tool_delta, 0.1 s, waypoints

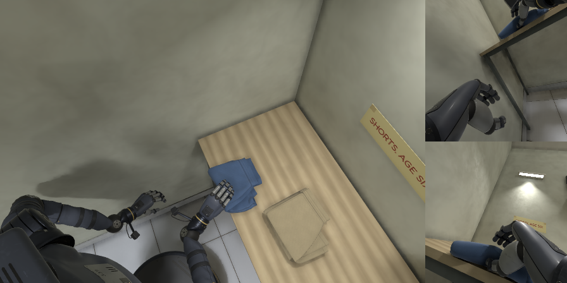R -55 1075 354, 51 37 78, 40 -90 17, 38, tips 15 20 124, 21 73 125, 4 73 125, -12 74 122, -27 75 109. L -350 1254 334, 40 89 20, -56 41 -72, 36, tips 15 -21 124, 21 -72 126, 4 -72 125, -13 -73 122, -28 -75 109. Base. Camera 1916, -8 89 46, 100 9 0

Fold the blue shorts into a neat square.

R500494500505500503488t500506500i500492500m500492500r500491500l500492500 L500500499501501499501t500501500i500499500m500499501r500500500l500500500 B499500500
